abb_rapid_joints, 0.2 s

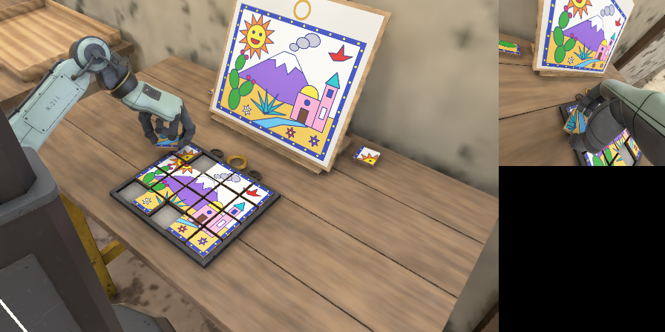R joints 77 -5 121 -29 -92 47, 91 -423 61, 0 -1 -100, -65 -76 0, 47, tips 19 21 149, 31 87 150, 8 87 150, -14 52 67. Torso joints 708. Base. Camera -623 -89 674, 57 -47 -68, -64 -77 0
MoveAbsJ [76.6,-5.1,121.3,-29.0,-91.5,46.7], vmax, fine, tool0;
g_MoveTo 47.2;
Set_thumb [19.4,20.7,148.5];
Set_index [30.7,87.1,150.0];
Set_middle [7.8,86.9,150.0];
Set_ring [-14.2,52.0,67.0];
Set_torso [708.0];
Set_base [0.0,0.0,0.0];

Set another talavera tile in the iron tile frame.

MoveAbsJ [79.9,-7.6,123.7,-32.2,-95.3,51.9], vmax, fine, tool0;
g_MoveTo 32.6;
Set_thumb [20.1,33.2,146.8];
Set_index [30.1,80.2,148.8];
Set_middle [7.5,81.2,148.5];
Set_ring [-14.2,52.0,66.9];
Set_base [0.1,0.0,0.0];
